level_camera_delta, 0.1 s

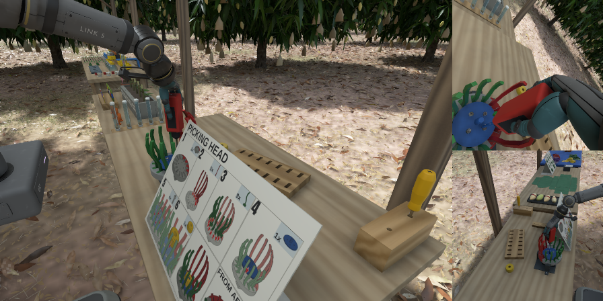R -153 227 681, 4 100 0, 24 -1 97, 35, tips 12 14 104, 20 62 105, 5 63 105. Base. Camera 479, 0 46 89, 100 0 0

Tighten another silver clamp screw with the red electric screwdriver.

R500511498499500501485t506539485i498481495m499481493 B500500500
